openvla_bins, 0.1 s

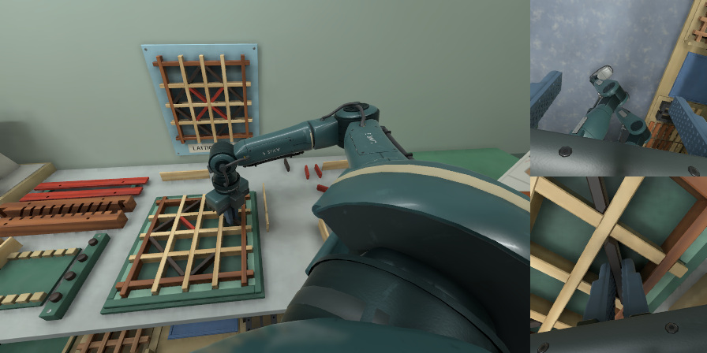R -97 121 581, -1 78 62, 63 -48 61, 9. L -463 399 54, 0 79 62, -11 -61 78, 110. Base. Head -50 38. Camera 494, 0 -79 -62

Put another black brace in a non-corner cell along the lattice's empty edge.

127 130 130 128 128 128 0 128 128 128 128 128 128 255 128 128 128 128 128
